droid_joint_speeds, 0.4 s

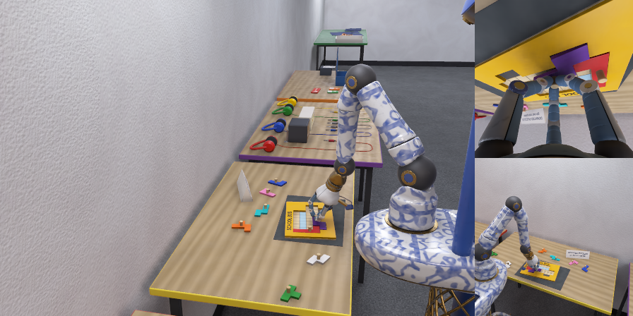R joints 32 34 -7 143 -25 -22 -53, 370 -210 42, 37 -16 -91, 71 68 17, 7, tips 0 -10 145, 11 5 145, -10 6 146. Torso joints 551. Base. Camera 271 1388 899, 23 -90 -36, -97 -24 -3

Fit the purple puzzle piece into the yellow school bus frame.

[0.37, 0.06, 0.27, -0.11, -0.35, 0.15, 0.20, 1.00, 0.000, 0.000, 0.000, 0.000, 0.000, 0.000, 0.000, 0.000, 0.000, 0.000, 0.000, 0.000, 0.000]
